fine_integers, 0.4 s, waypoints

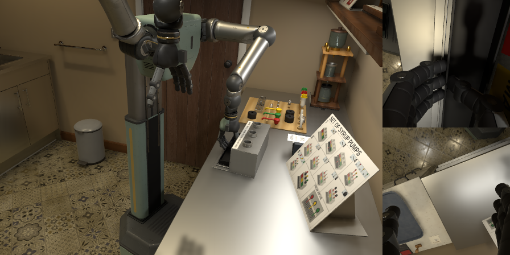R 449 -500 1319, 0 0 -100, 0 100 0, 126, tips 0 -75 145, 23 74 147, 0 74 147, -23 74 147. L 395 21 903, -2 4 -100, 98 21 -1, 0, tips 0 8 144, 23 -7 146, 0 -7 146, -23 -7 146. Base. Camera 966 -1146 1626, -50 74 -44, 82 57 3
44852,-50009,131916,-12,-31404,-33,12610,0,-7530,14509,2303,7363,14674,0,7363,14674,-2303,7363,14674,39487,2076,90250,-19444,-24172,-290,0,0,824,14382,2303,-700,14600,0,-708,14604,-2303,-707,14614,0,0,0

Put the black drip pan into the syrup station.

44925,-49928,131946,-8,-31407,-18,12610,0,-7528,14510,2303,7360,14675,0,7360,14675,-2303,7360,14675,39810,1154,89993,-19571,-24157,-339,0,0,-793,13494,2303,184,14198,0,183,14198,-2303,181,14199,6,51,2
